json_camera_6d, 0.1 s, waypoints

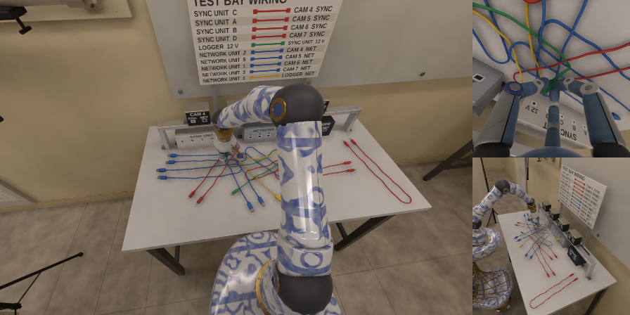R -44 -18 874, 0 43 90, -98 18 -9, 6, tips 0 -12 145, 9 8 142, -4 9 143. Base. Head -8 50. Camera 1523, 0 -64 -77
{"arm": {"position": [-0.044, -0.018, 0.874], "rotation": [0.199, 0.886, -0.418, -0.980, 0.179, -0.086], "gripper": 0.006, "thumb": [0.000, -0.012, 0.145], "index": [0.009, 0.008, 0.142], "middle": [-0.004, 0.009, 0.143]}, "base": [0.000, 0.000, 0.000], "head": [-0.140, 0.872]}

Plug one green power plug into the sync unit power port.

{"arm": {"position": [-0.044, -0.023, 0.883], "rotation": [0.289, 0.871, -0.398, -0.957, 0.251, -0.147], "gripper": 0.000, "thumb": [0.000, 0.007, 0.134], "index": [-0.004, -0.002, 0.133], "middle": [0.011, -0.008, 0.129]}, "base": [0.000, 0.000, 0.000], "head": [-0.146, 0.872]}
